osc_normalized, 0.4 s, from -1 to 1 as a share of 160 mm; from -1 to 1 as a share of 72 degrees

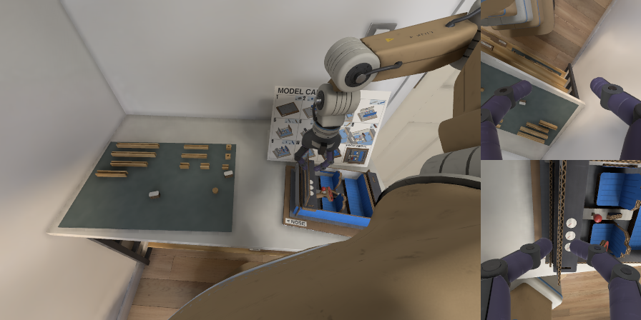R 259 -403 184, -4 -5 -100, -67 -74 6, 17, tips 0 -17 146, 0 17 147. L 179 297 503, 0 1 -100, 4 100 1, 60, tips 0 39 146, 0 -38 146. Base. Head -31 52. Camera 79 -40 651, 53 -32 -78, -52 -85 0

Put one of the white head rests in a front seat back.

[0.021, 0.016, 0.065, 0.000, 0.001, 0.007, 0.56, 0.000, -0.051, 0.000, 0.000, 0.056, 0.000, 0.000, 0.000, 0.000, 0.000, 0.000, 0.000, 0.04, 0.000, 0.000, 0.000, 0.000, 0.000, 0.000, 0.000, 0.000, 0.000, 0.000, 0.000]
